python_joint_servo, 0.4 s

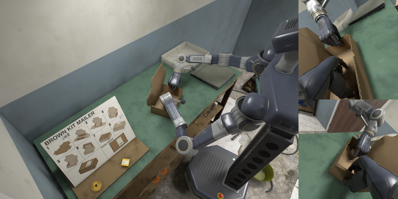R joints 26 65 -75 55 99 -77 -79, 542 -84 878, 1 3 -100, -16 99 3, 2, tips 16 34 123, 16 57 124, 6 46 60, -10 43 56, -22 42 51. L joints 37 50 -76 80 68 -61 -33, 513 61 847, 0 0 -100, -42 91 0, 43, tips 14 -7 124, 15 -86 125, 7 -44 73, -10 -40 65, -21 -39 58. Torso joints 595. Base. Camera 159 822 1840, 38 -56 -74, -83 -55 -1
right.servo_j([0.459, 1.138, -1.306, 0.959, 1.731, -1.346, -1.380])
right.gripper.move(0.002)
right.move_thumb(0.016, 0.034, 0.123)
right.move_index(0.016, 0.057, 0.124)
right.move_middle(0.006, 0.046, 0.060)
right.move_ring(-0.010, 0.043, 0.056)
right.move_little(-0.022, 0.042, 0.051)
left.servo_j([0.642, 0.874, -1.335, 1.393, 1.179, -1.071, -0.570])
left.gripper.move(0.043)
left.move_thumb(0.014, -0.007, 0.124)
left.move_index(0.015, -0.086, 0.125)
left.move_middle(0.007, -0.044, 0.073)
left.move_ring(-0.010, -0.040, 0.065)
left.move_little(-0.021, -0.039, 0.058)
torso.move(0.595)
base.move(0.000, 0.000, 0.000)

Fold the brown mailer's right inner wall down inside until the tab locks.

right.servo_j([0.442, 1.128, -1.321, 0.927, 1.711, -1.337, -1.391])
right.gripper.move(0.000)
right.move_thumb(0.016, 0.044, 0.120)
right.move_index(0.018, 0.048, 0.120)
right.move_middle(0.006, 0.045, 0.063)
right.move_ring(-0.010, 0.043, 0.057)
right.move_little(-0.021, 0.042, 0.051)
left.servo_j([0.641, 0.858, -1.343, 1.366, 1.182, -1.058, -0.597])
left.move_thumb(0.015, -0.008, 0.125)
torso.move(0.593)
